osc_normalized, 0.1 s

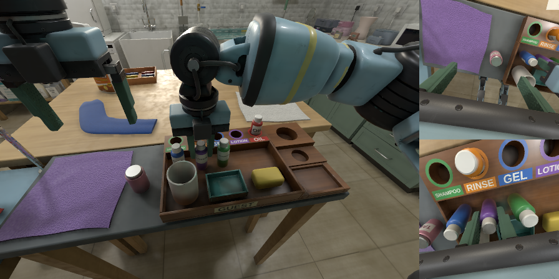R 494 -32 64, 0 1 -100, 1 -100 -1, 29. L 477 144 189, 0 0 -100, 0 -100 0, 110. Base. Head -9 42. Camera 234 -13 338, 73 -11 -67, -15 -99 0

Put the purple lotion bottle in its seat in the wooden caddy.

[0.000, -0.001, 0.037, 0.000, 0.000, 0.000, 0.52, 0.000, 0.000, 0.000, 0.000, 0.000, 0.000, -1.00, 0.000, 0.000, 0.000, 0.000, 0.000]
